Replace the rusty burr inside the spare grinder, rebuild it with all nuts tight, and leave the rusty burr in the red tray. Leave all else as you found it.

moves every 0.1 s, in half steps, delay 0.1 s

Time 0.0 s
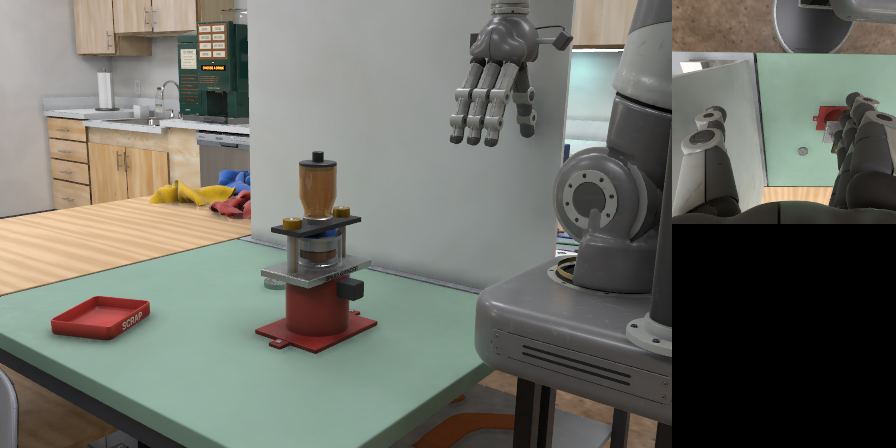C513 R569524531500600500433500426153t500408676i530590678m500590678r470590678e599441438

hold
Ri500503499r500503499
Ri500513494r500513494
Ri500520490r500520490
Ri500528483r500528483
Ri500522485r500522485
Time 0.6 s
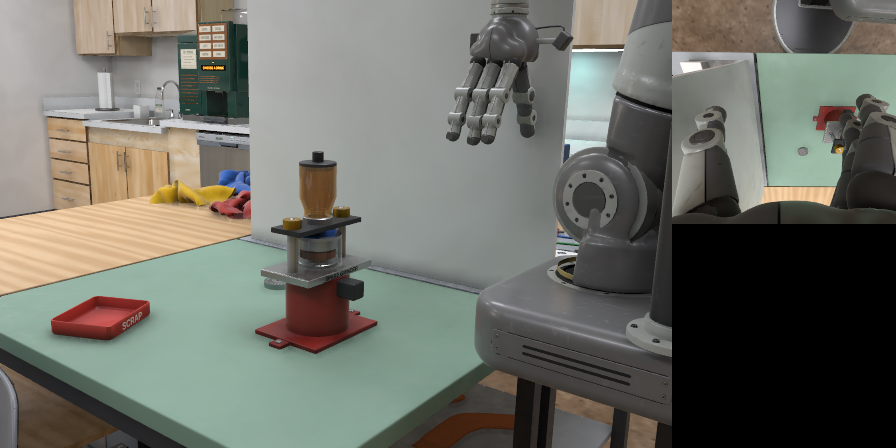C513 R569524531500600500433500426153t500408676i530605671m500590678r470605671e599441438

Ri500512491r500512491
Ri500506494r500506494
hold
Rt500501500m500499500
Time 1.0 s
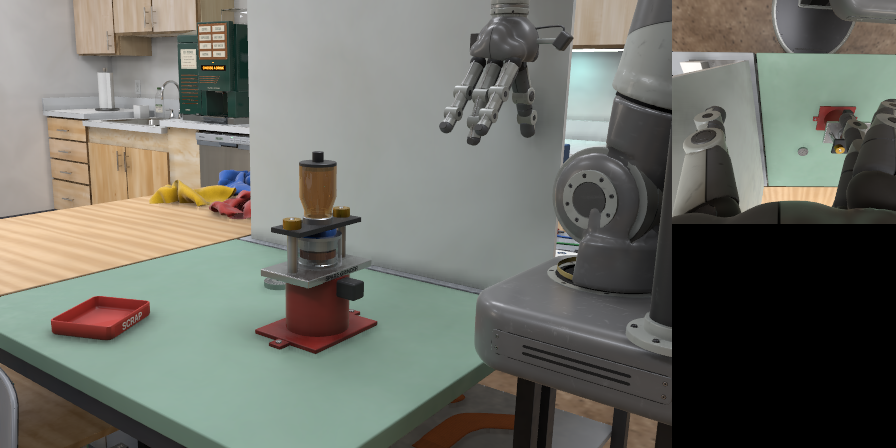C513 R569524531500600500433500426153t500407676i530621660m500590678r470621660e599441438

R487488498t500509500m500491500
R465470494t500512500m500488500
R433462488t500511500m500489500
R402466482t500509499m500490499
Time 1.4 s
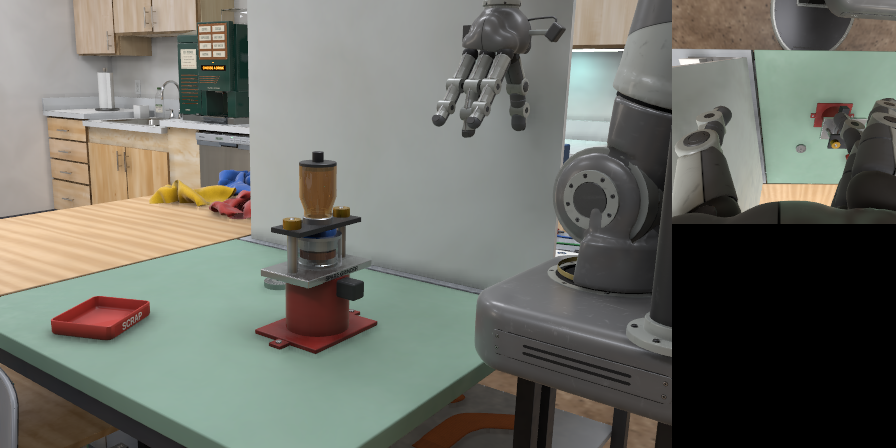C513 R564519530500600500433500426140t500417677i530619662m500580679r470619662e599441438

R382476479t500508499m500490499
R377484477t500507499m500489499
R377490477t500506500m500488500
R377496477499498503500t500507500m500487500
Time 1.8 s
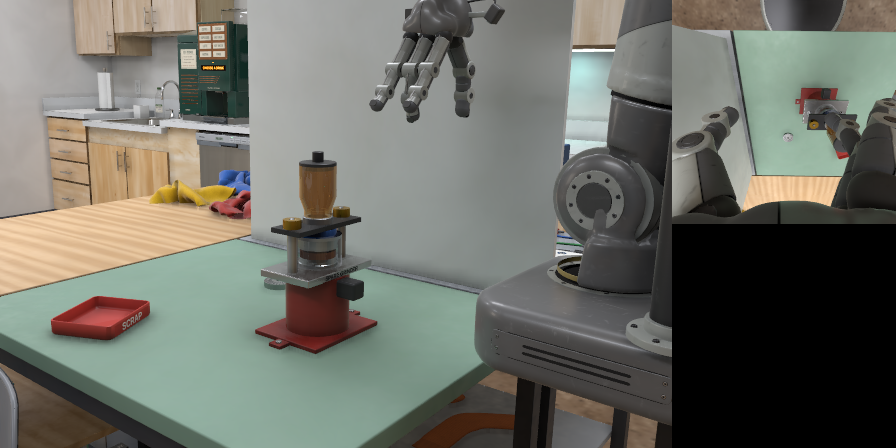C513 R538514526501600500433501426118t500426676i530619662m500567678r470619662e595440443

R377500477t500508500m500487500
R378504479501498502500t500509500m500487500
R378512479t500509500m500495500
R380518480t500509500m500495500
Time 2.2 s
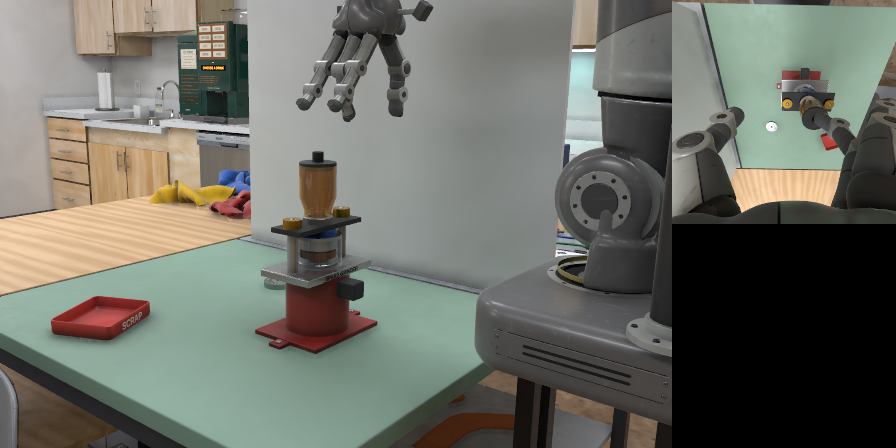C513 R511515521501600500434501425095t500434676i530619662m500552678r470619662e584439452

R403526484t500509500
R435532489t500510500
R468524495t500499500
R490510498t500506500i500504497m500486499r500504497
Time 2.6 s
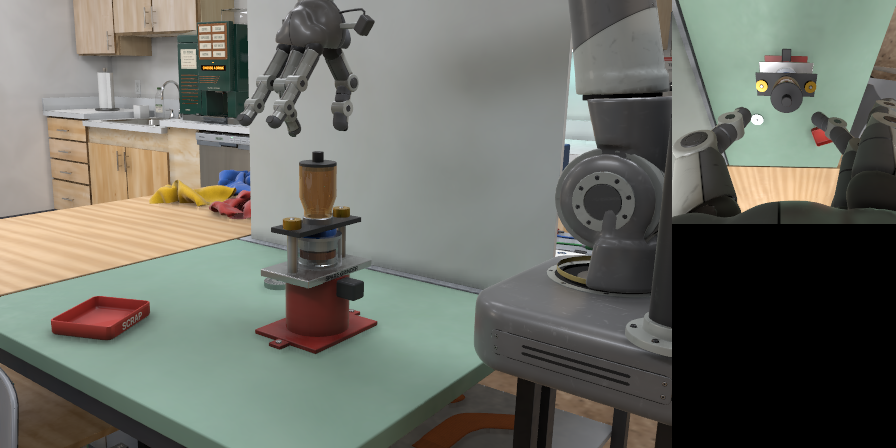C513 R492520517501600500434501425082t500444676i530619662m500549678r470619662e573441460

Rt500503500i500506495m500499500r500506495
hold
R501500502t500501500m500505501
Rt500503500m500504501
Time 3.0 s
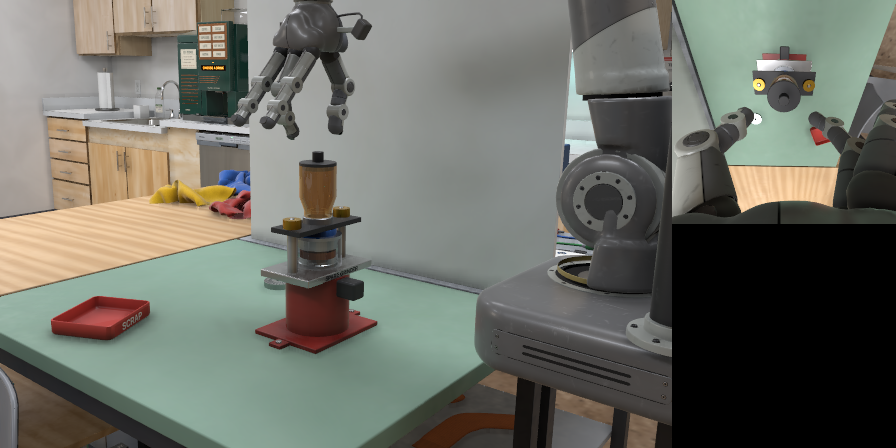C513 R492521517500600500434500425077t500446676i530624658m500546678r470624658e572441460

R502506499500498500500m500502500
R507526496500496500500
R512548493500496500500
R511562494
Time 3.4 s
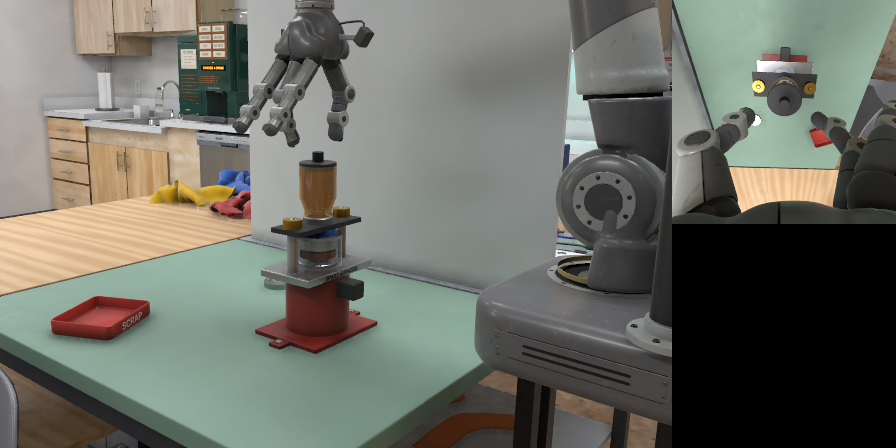C513 R493525517500600500435500424077t500448676i530625657m500548678r470625657e572441460

R505566497500498500500
R501560497
R500548500t500505500m500495500
R500526500t500512500m500488500
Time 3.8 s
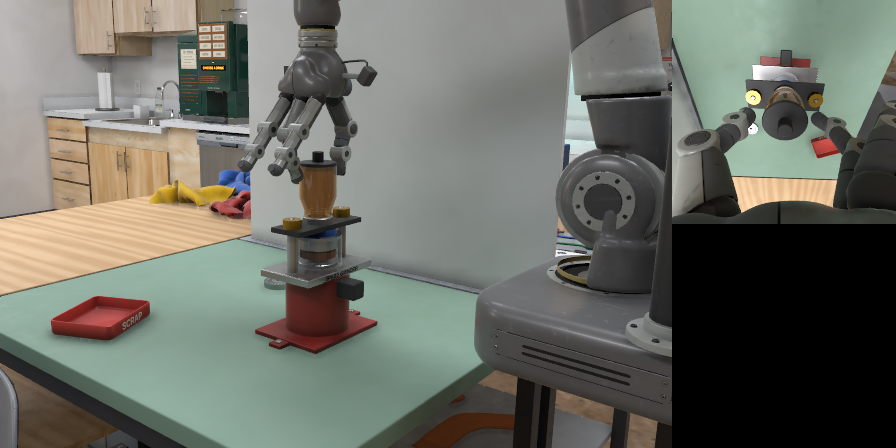C513 R494539516500600500436500423077t500449676i530625657m500548678r470625657e571441461

Rt500512500m500488500
Rt500512500m500488500
Rt500503499m500496499
Rt500506499i500497502m500489498r500497502
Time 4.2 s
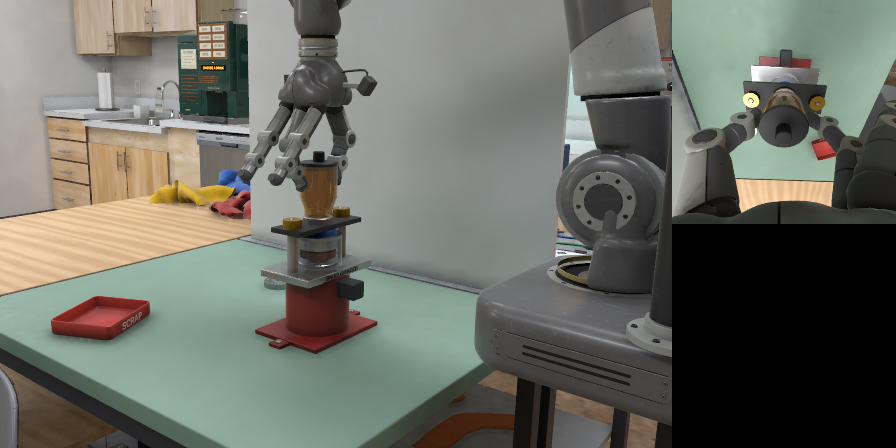C513 R494541516500600500436500423056t500459676i530625657m500538678r470625657e570441462

Rt500511497i500494506m500481495r500494506
Rt500514497i500490508m500477494r500490508
Rt500516496i500491507m500477494r500491507
Ri500492506r500492506
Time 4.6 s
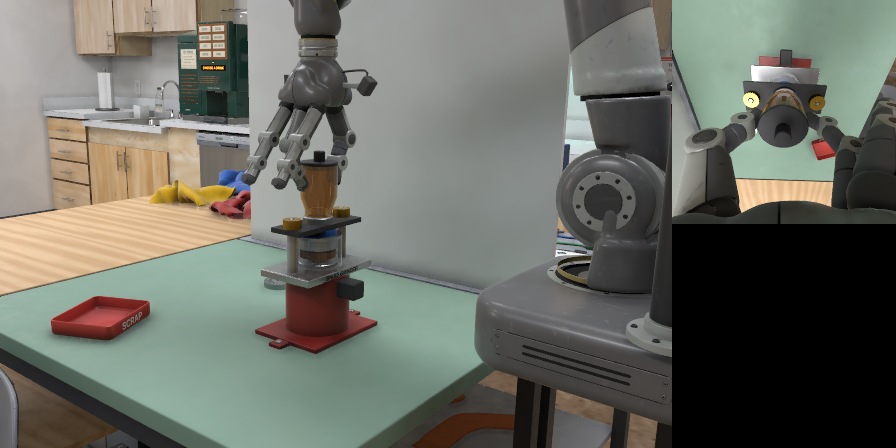C513 R494541516500600500436500423053t500460676i530616664m500536678r470616664e570441462

Ri500492505r500492505
Ri500494504r500494504
Ri500494503r500494503
R500494500i500494504r500494504
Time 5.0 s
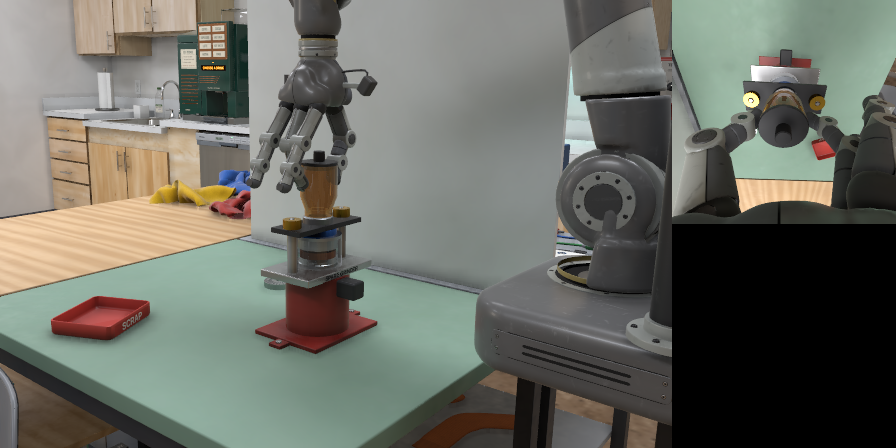C513 R494541516500600500436500423053t500460676i530607670m500536678r470607670e570441462

R501474502500504500500
R502458508500516500500i500495503r500495503
R508456532500548500500i500499501r500499501
R510464558500578500500
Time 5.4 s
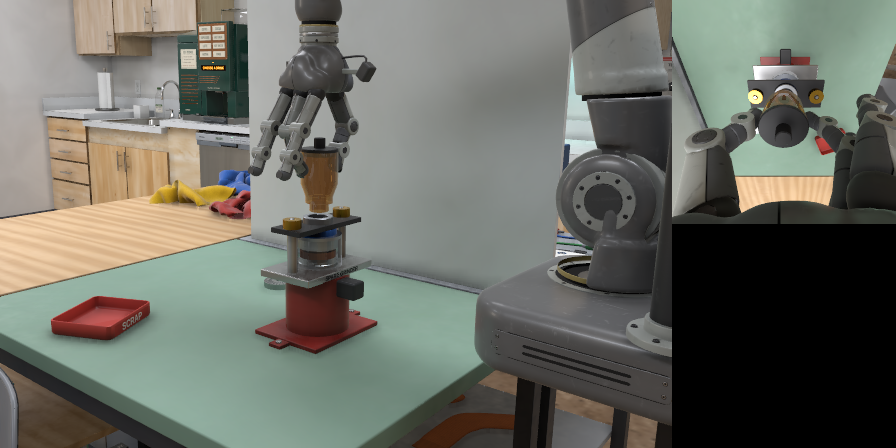C513 R494534518500600500429500430053t500460676i530601674m500536678r470601674e571441461

R514482577500596500500
R517500584500604500500i500504497m500477494r500504497
R517518584500606500500
R517534579500606500500
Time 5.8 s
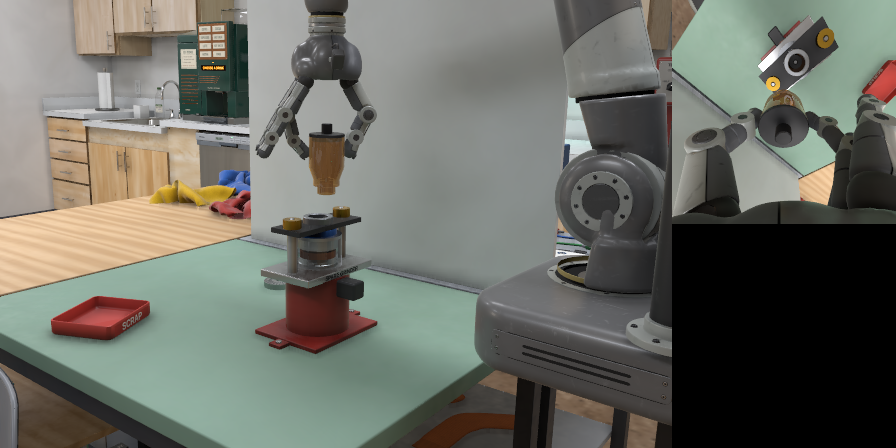C513 R498532535500600500400500497053t500460676i530604673m500536678r470604673e568442466

R514550569500604500500i500498501r500498501
R511562560500604500500i500495503r500495503
R510570549503604501500
R508574541503602501500
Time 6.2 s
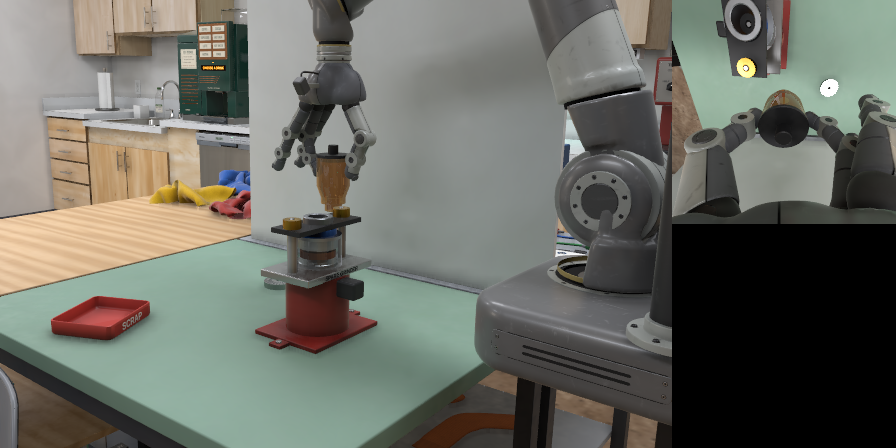C513 R501544549501600499429501571053t500460676i530603673m500536678r470603673e560446475

R507578530501600502500
R505582522500598500500
R504584516502600499500
R501584511503600501500
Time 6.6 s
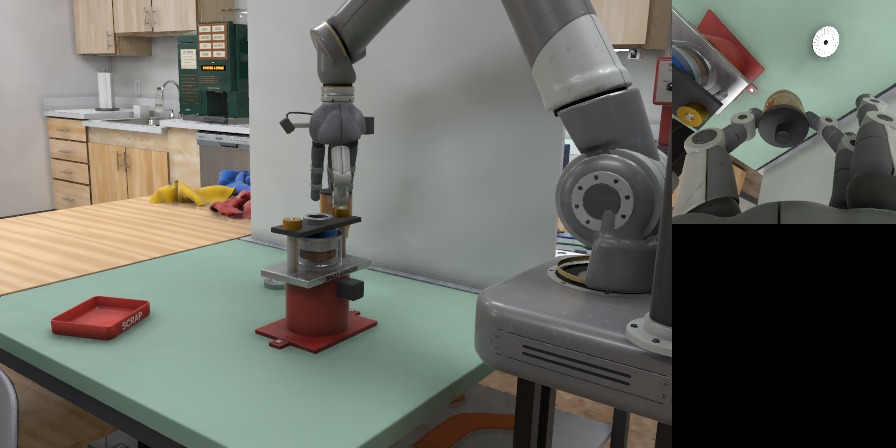C513 R502561556501600499499501600053t500460676i530601674m500536678r470601674e552450481

R501584506503598501500
R500582504503594501500
R501568502501570502500
R502550499501538502500t500513497m500480495
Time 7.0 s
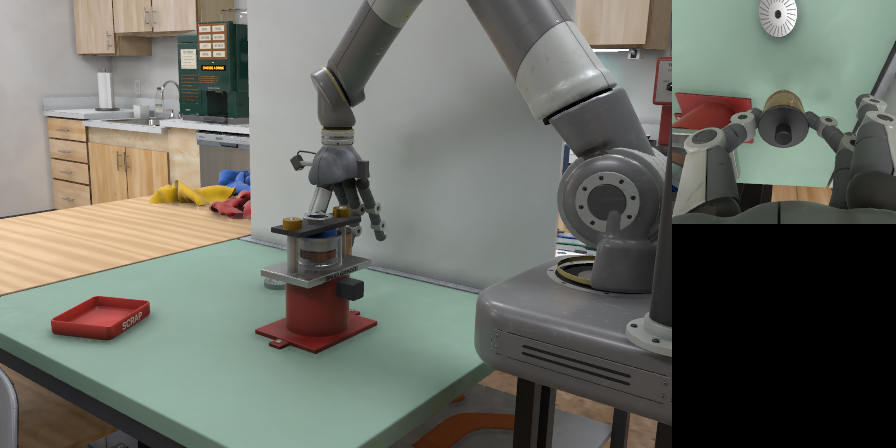C513 R502580558501600499566500575053t500460676i530601674m500536678r470601674e542456484

R502528499500516500500t500505499m500492498
R499510498t500499500m500501500
Rt500498500m500502500
Rt500497500m500502500
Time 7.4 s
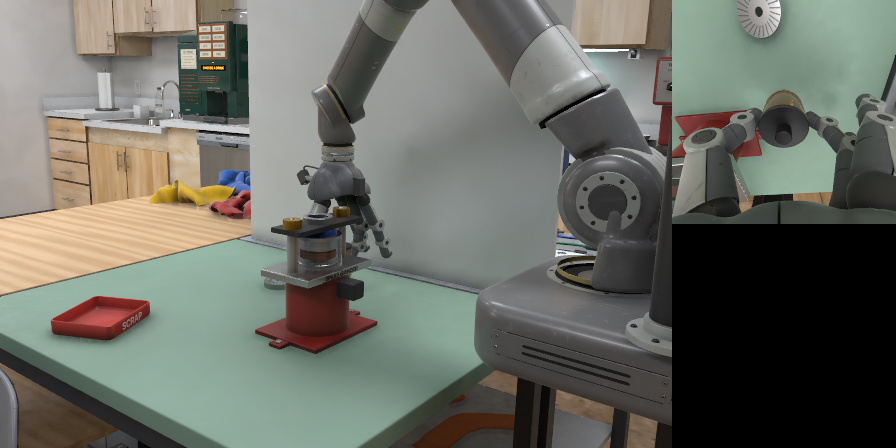C513 R502585558500600499574500567056t500459676i530601674m500538678r470601674e538459486

Rt500496500m500503500
Rt500490500i500510494m500510500r500510494
Ri500514491m500509500r500514491
Rt500494500i500513491r500513491
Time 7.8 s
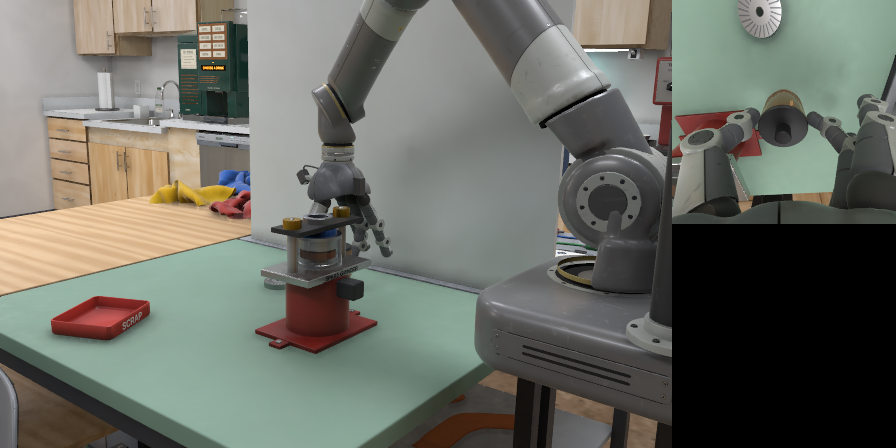C513 R502585558500600499574500567068t500453676i530606672m500544678r470606672e538459486

Ri500511492r500511492
Ri500510491r500510491
Ri500509493r500509493
hold
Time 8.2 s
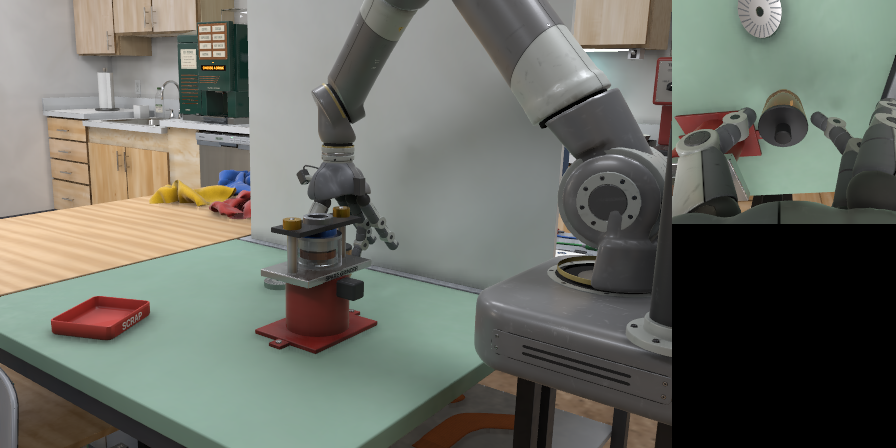C513 R502585558500600499574500567075t500450676i530620661m500548678r470620661e538459486

hold
R500476500i500505496r500505496
R500450500500502500500
R502432499500508500500i500502498r500502498
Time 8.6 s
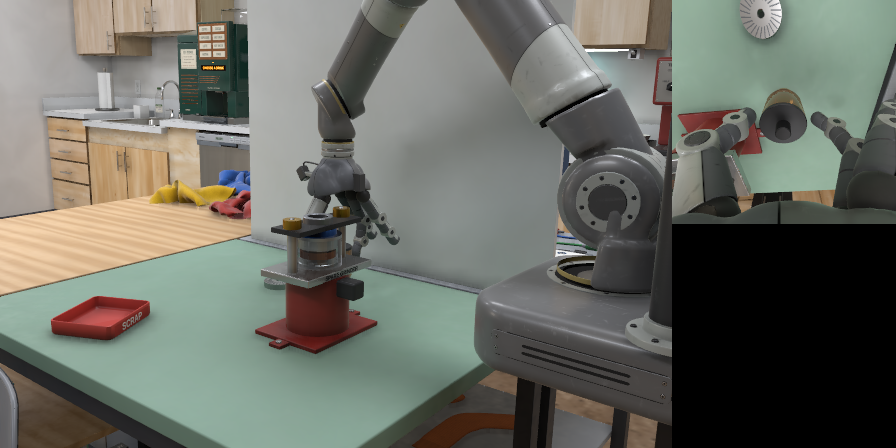C513 R502581558500600499574500567075t500449676i530623658m500548678r470623658e539458485

R501426493500518500500t500504500m500496500
R499414478500536500500t500512500m500488500
R501404459500550500500t500512500m500488500
R502406440499556498500t500512500m500488500
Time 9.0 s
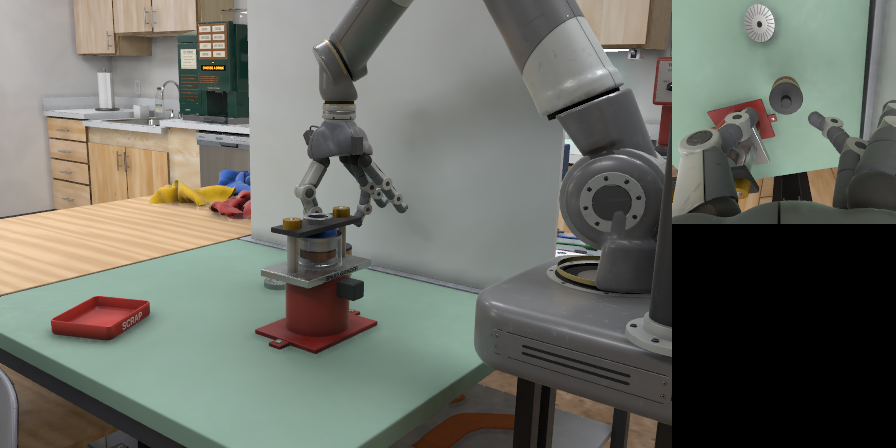C513 R503563554499600500586501550063t500455676i530624657m500542678r470624657e545452478

R502418424499556498500t500512500m500489500
R502436410499556498500t500502500m500497500
R505452407499552498500t500507499i500496504m500490498r500496504
R503476426497540499500t500501500i500500499m500499500r500500499
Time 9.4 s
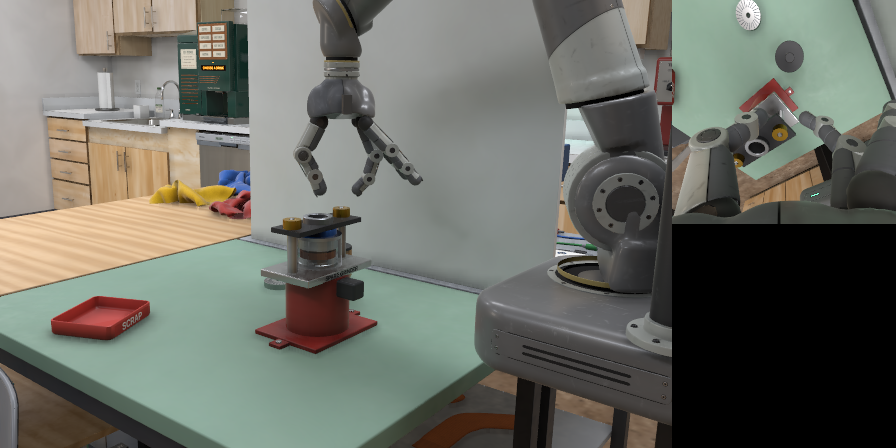C513 R503547537500600501600500510043t500465676i530624657m500531678r470624657e558444465

R500496450497528499500t500506499i500498502m500492498r500498502
R500504475499514498500t500502500i500502498m500500501r500502498
Rt500503499i500501500m500495499r500501500
Rt500509498i500496503m500488497r500496503
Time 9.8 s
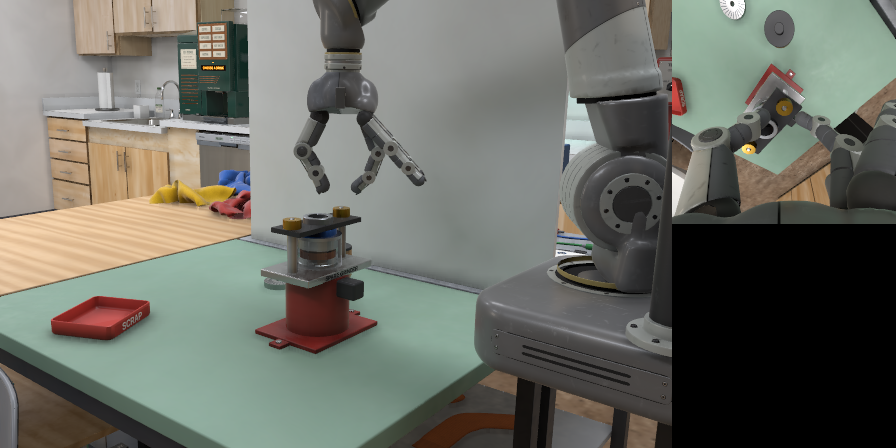C513 R504545528500600501600500492034t500469675i530624658m500526677r470624658e567441460

Rt500501500i500501499m500498500r500501499
R500504500t500500501i500502498m500505502r500502498
R499520498
R501536497
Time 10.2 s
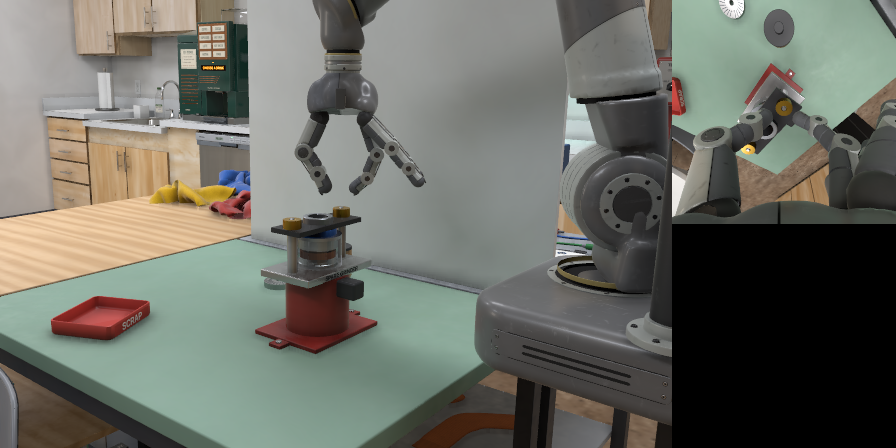C513 R504546528500600500600500492030t500472675i530623658m500524677r470623658e567442460

R499542498i500501499r500501499
R501538497
R500522500
hold
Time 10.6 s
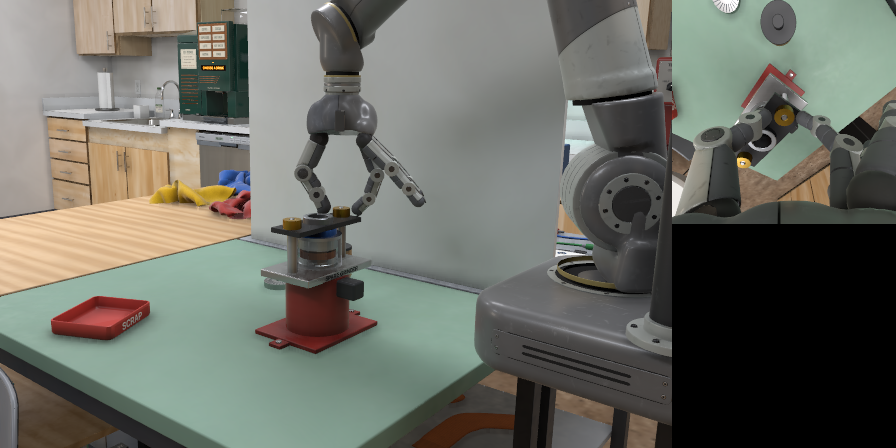C513 R503554527500600500600500492033t500471675i530624657m500527678r470624657e563442461

hold
R500502500t500504500m500495500
R500500500
Rt500504500
Rt500504500m500496500
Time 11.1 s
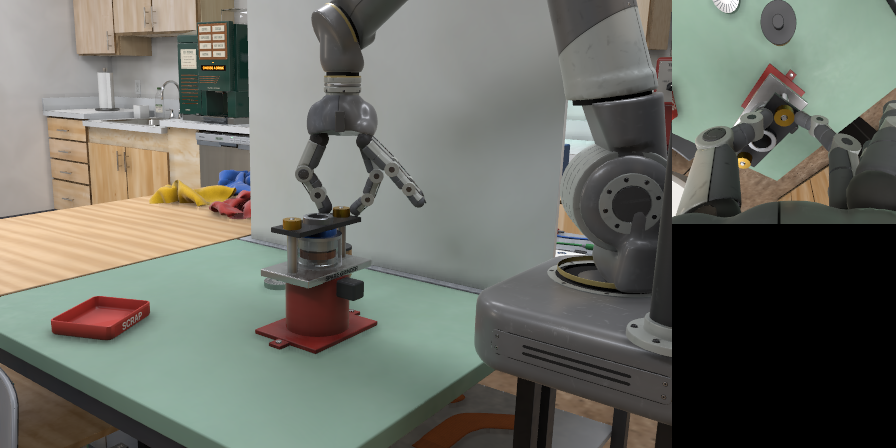C513 R503554527500600500600500492027t500474675i530625657m500524678r470625657e563442461

Rt500499500m500499500
Rt500509497i500496503m500483494r500496503
R500500500500494500500t500520492i500493506m500469485r500493506
R500500500500460500500t500526489i500493506m500460479r500493506
R498498501500422500500t500524490i500492506m500463481r500492506
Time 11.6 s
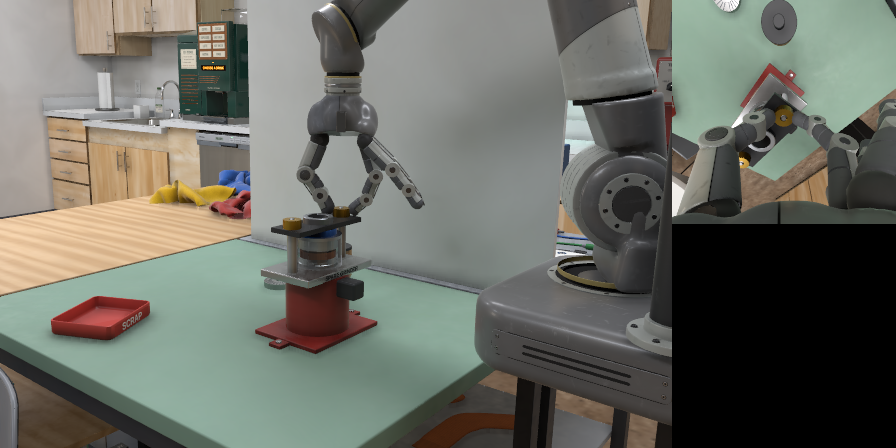C513 R504554527500600500600500498021t500477675i530620661m500521677r470620661e563442461

R500498500500406500500i500492506r500492506
R500498500500404500500i500492506m500464482r500492506
R500498500500404500500t500521491i500492505m500465483r500492505
R500498500500404500500i500492505m500466484r500492505
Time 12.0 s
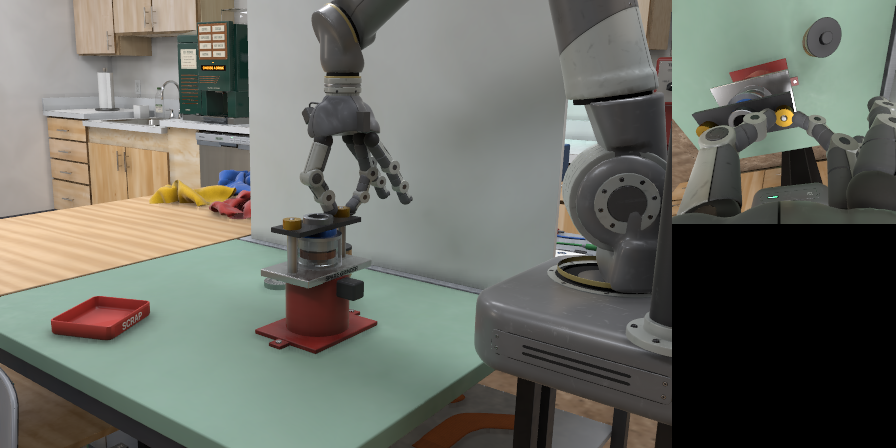C513 R504554527500600500577500564020t500477675i530611668m500521677r470611668e564442462

R500498500498404501500i500492505m500467484r500492505
R500498500498404501500t500520492i500492505r500492505
R500498500500404500500i500492504m500467485r500492504
R500498500500404500500
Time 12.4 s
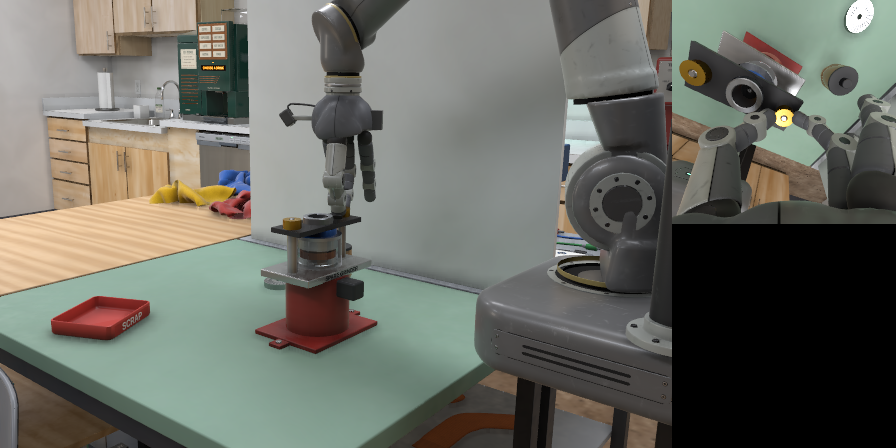C513 R504554527500600499514501599020t500477675i530602673m500520677r470601674e564442463

R500498500500404500500
R500498500500404500500i500497501m500468485r500497501
R500498500500404500500t500519493m500469486
R500498500500404500500m500470487
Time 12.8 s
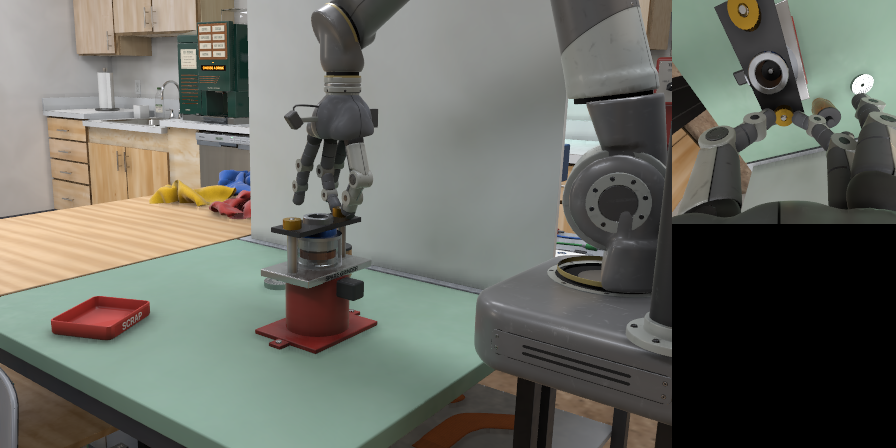C513 R504554527500600500443500582020t500477675i530596676m500520677r470596676e565442463

R500498500500404500500t500518493m500471487
R500498500500404500500m500472487
R500498500500404500500t500512496m500481493
R500498500500404500500t500503499m500495499
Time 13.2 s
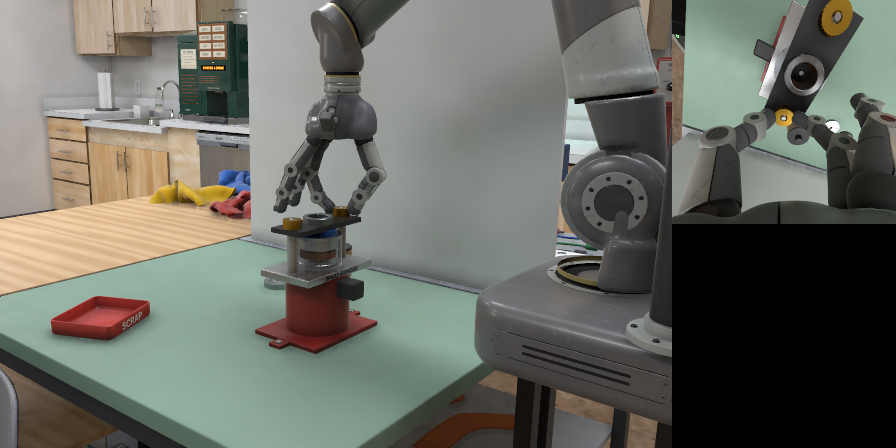C513 R504554527500600500402500522020t500477675i530595676m500520677r470595676e566442464

R500498500500408500500t500499500m500501500
R500500500500440500500t500498500m500502500
R500500500500484500500t500497500m500503500
R500500500500534500500t500497500m500503500
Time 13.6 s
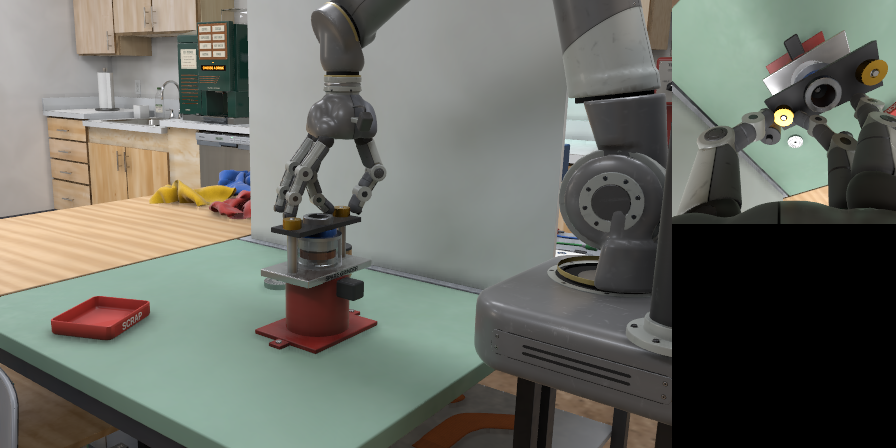C513 R504554527500600500405500469025t500474675i530595676m500523678r470595676e567442464

R500500500500574500500
R500500500500594500500i500510495m500502500r500510495e492500493
R500500500500596500500t500499500i500519489m500502500r500519489
R499500498500596500500t500499500i500520488r500520488
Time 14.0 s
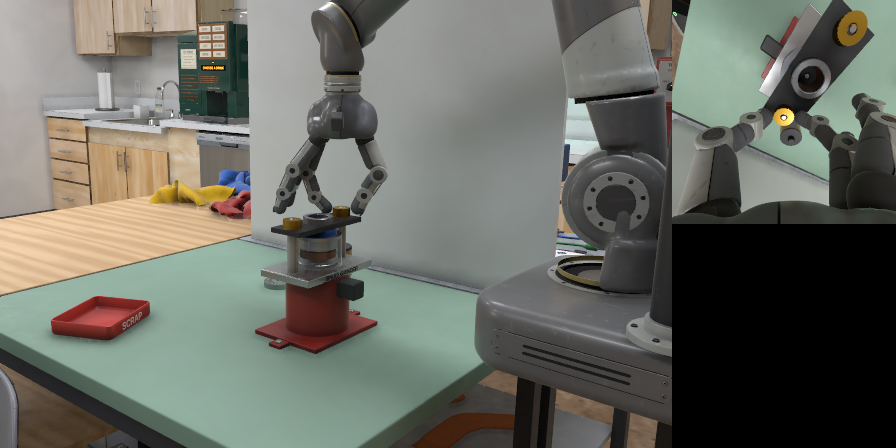C513 R503554527500600500403500524031t500472676i530600674m500526678r470600674e566442463

R503500501500596500500t500499500i500518488r500518488
R500498500500596500500t500499500i500511492m500501500r500511492
R500496500500596500500i500508494r500508493
R500494500500596500500i500505496r500505496
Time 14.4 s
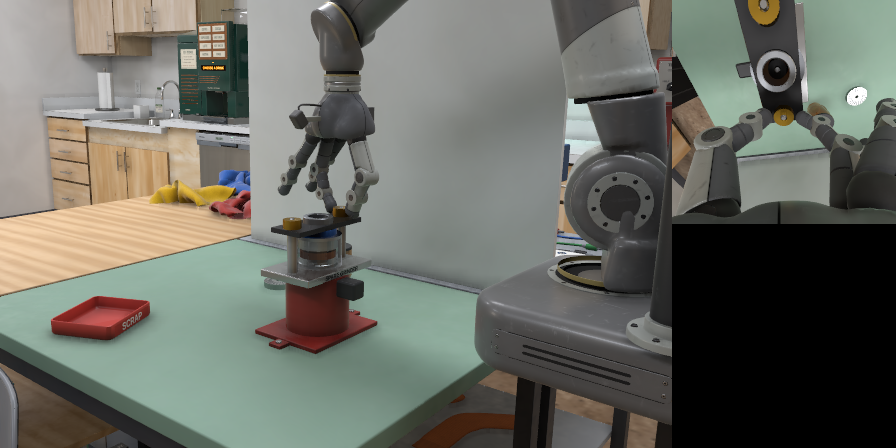C513 R503553527500600500445500583033t500471676i530620661m500527678r470620661e565442463

R500494500500596500500
R500496500500596500500i500501499
R500498500500596500500
R500500500500596500500
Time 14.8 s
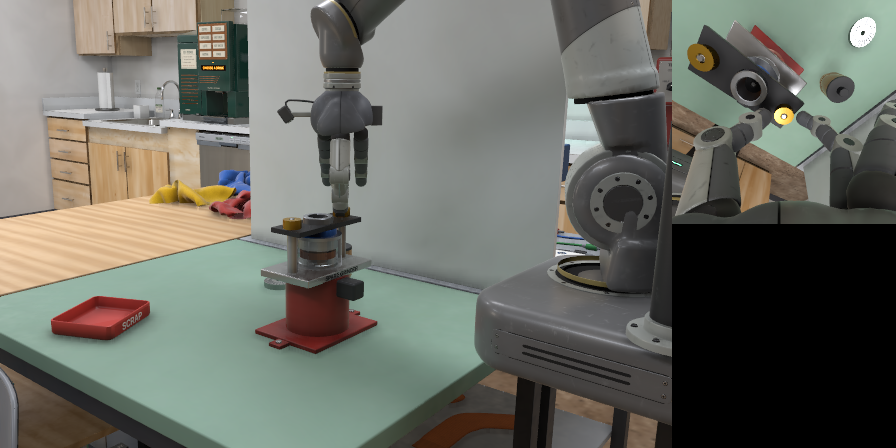C513 R503552527500600500516500599033t500471676i530624658m500527678r470625657e565442462

R500500500500596500500i500502498
R500500500500596500500
R500500500500594500500
R500502500500594500500
